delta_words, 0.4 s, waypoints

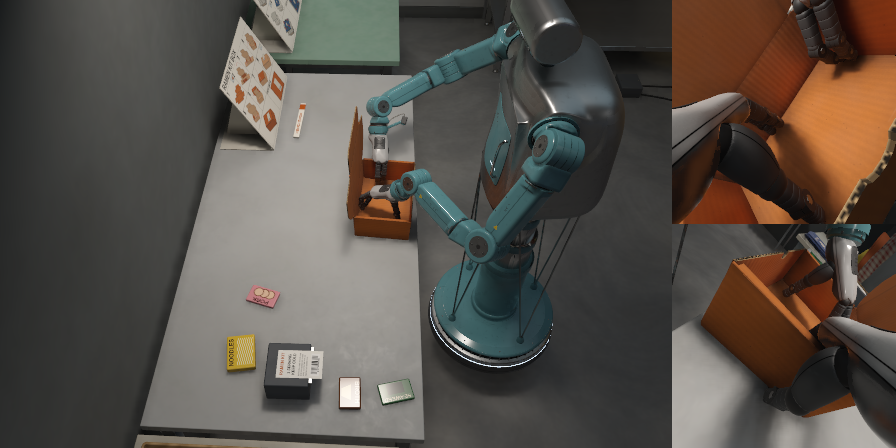R 121 1465 1479, -1 100 -6, -7 -6 -100, 17, tips 15 30 125, 21 62 125, 4 63 125. L 114 1465 1314, -3 100 -1, 88 2 -48, 96, tips 15 12 123, 21 -106 124, 4 -106 125. Base. Camera 1485, -1 76 65, 100 2 0

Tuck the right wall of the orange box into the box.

R right 0 close 1t500500500i500500500m500500500 L right 0t499499500i500500500m500499501 B514500500
